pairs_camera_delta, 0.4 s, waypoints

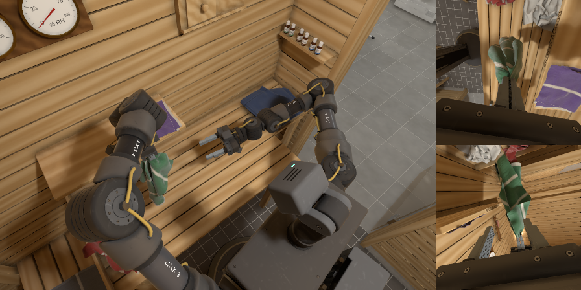R -48 19 962, -91 40 -13, 41 79 -45, 58. L -218 34 801, 3 51 86, -48 -75 46, 2. Base. Camera 1189, 2 -53 -85

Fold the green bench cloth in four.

R: position x=-2 y=+3 z=+1 rotation rx=-2.3 ry=-1.5 rz=+0.0 grip=+3 | L: position x=+1 y=-12 z=-13 rotation rx=+0.7 ry=-1.3 rz=-3.3 grip=-2 | base forward=+0 left=+0 turn_left=+0.0
